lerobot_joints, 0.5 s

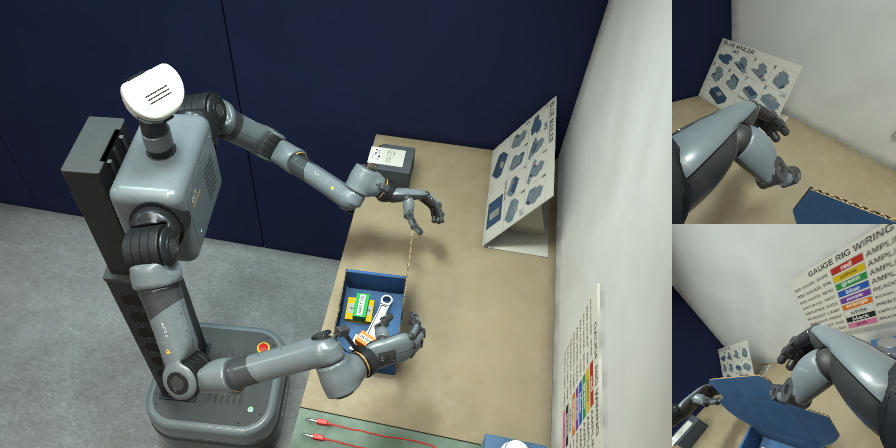R joints 14 39 8 103 90 -58 29, 621 -247 1117, 8 92 -37, 99 -4 10, 33, tips 17 22 123, 26 72 125, 6 72 125, -15 72 121. L joints 20 33 -34 100 -4 -49 113, 682 140 995, 52 -57 -63, -76 -65 -4, 51, tips 17 -13 123, 27 -80 125, 6 -81 124, -16 -81 121. Torso joints 728. Base. Camera 603 -1050 2406, -9 63 -77, 99 12 -2
{"right_j1.pos": 13.6, "right_j2.pos": 39.1, "right_j3.pos": 8.3, "right_j4.pos": 103.1, "right_j5.pos": 89.9, "right_j6.pos": -57.5, "right_j7.pos": 28.8, "right_grip.pos": 35, "right_thumb_x.pos": 17.2, "right_thumb_y.pos": 21.7, "right_thumb_z.pos": 123.4, "right_index_x.pos": 25.8, "right_index_y.pos": 71.5, "right_index_z.pos": 124.8, "right_middle_x.pos": 5.6, "right_middle_y.pos": 71.6, "right_middle_z.pos": 124.8, "right_ring_x.pos": -14.8, "right_ring_y.pos": 72.1, "right_ring_z.pos": 120.8, "left_j1.pos": 20.0, "left_j2.pos": 33.2, "left_j3.pos": -34.2, "left_j4.pos": 100.1, "left_j5.pos": -3.8, "left_j6.pos": -49.2, "left_j7.pos": 112.5, "left_grip.pos": 54, "left_thumb_x.pos": 16.7, "left_thumb_y.pos": -12.7, "left_thumb_z.pos": 123.2, "left_index_x.pos": 26.6, "left_index_y.pos": -80.4, "left_index_z.pos": 124.8, "left_middle_x.pos": 5.6, "left_middle_y.pos": -80.8, "left_middle_z.pos": 124.4, "left_ring_x.pos": -15.7, "left_ring_y.pos": -81.3, "left_ring_z.pos": 121.0, "t1.pos": 727.5, "forward.pos": 0.0, "left.pos": 0.0, "turn_left.pos": 0.0}

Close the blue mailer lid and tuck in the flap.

{"right_j1.pos": 13.6, "right_j2.pos": 39.1, "right_j3.pos": 8.3, "right_j4.pos": 103.0, "right_j5.pos": 90.0, "right_j6.pos": -57.6, "right_j7.pos": 28.7, "right_grip.pos": 35, "right_thumb_x.pos": 17.1, "right_thumb_y.pos": 22.4, "right_thumb_z.pos": 123.6, "right_index_x.pos": 25.8, "right_index_y.pos": 71.3, "right_index_z.pos": 124.8, "right_middle_x.pos": 5.6, "right_middle_y.pos": 71.3, "right_middle_z.pos": 124.7, "right_ring_x.pos": -14.8, "right_ring_y.pos": 72.2, "right_ring_z.pos": 120.8, "left_j1.pos": 20.3, "left_j2.pos": 30.8, "left_j3.pos": -33.4, "left_j4.pos": 98.8, "left_j5.pos": -5.5, "left_j6.pos": -50.3, "left_j7.pos": 114.9, "left_grip.pos": 53, "left_thumb_x.pos": 16.9, "left_thumb_y.pos": -12.6, "left_thumb_z.pos": 123.2, "left_index_x.pos": 26.9, "left_index_y.pos": -79.5, "left_index_z.pos": 124.8, "left_middle_x.pos": 5.6, "left_middle_y.pos": -81.2, "left_middle_z.pos": 124.4, "left_ring_x.pos": -16.1, "left_ring_y.pos": -81.7, "left_ring_z.pos": 121.0, "t1.pos": 727.5, "forward.pos": 0.0, "left.pos": 0.0, "turn_left.pos": 0.0}
